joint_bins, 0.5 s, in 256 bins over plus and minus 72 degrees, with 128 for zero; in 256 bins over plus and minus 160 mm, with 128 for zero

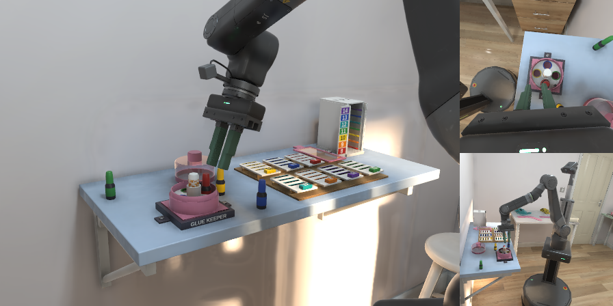R joints 54 36 81 26 68 74, 374 -381 102, 30 27 -91, 66 -75 0, 20. Torso joints 441. Camera 400 375 333, -6 -96 -27, -100 6 1

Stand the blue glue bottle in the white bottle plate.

121 128 129 110 130 110 47 128
